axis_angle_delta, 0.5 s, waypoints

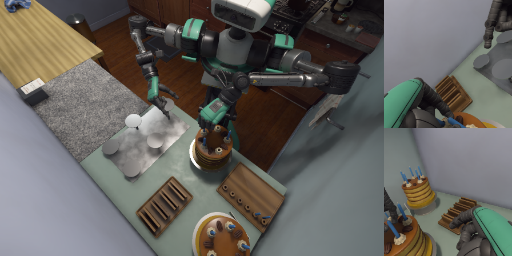R 406 -193 277, 8 75 -65, 100 -8 3, 60, tips 15 -5 124, 15 98 125, 6 44 74, -10 40 66, -22 39 60. L 459 -31 274, 12 -5 -99, -80 58 -13, 3, tips 20 -34 124, 16 -58 126, 7 -45 63, -10 -42 56, -22 -41 51. Base. Camera 824 11 887, -48 -13 -87, -28 96 1

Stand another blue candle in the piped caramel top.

right position: 0.0 0.0 0.0; gripper: 6.0; thumb: 0.0 0.0 0.0; middle: 0.0 0.0 -0.1; ring: 0.0 0.0 -0.1; little: 0.0 0.0 0.0
left position: 0.0 0.0 0.6; gripper: 0.9; thumb: -0.4 0.4 0.0; index: -0.1 -0.6 0.0; middle: 0.0 0.1 0.7; ring: 0.0 0.2 0.6; little: 0.1 0.2 0.7
base: 0.0 0.0 0.0
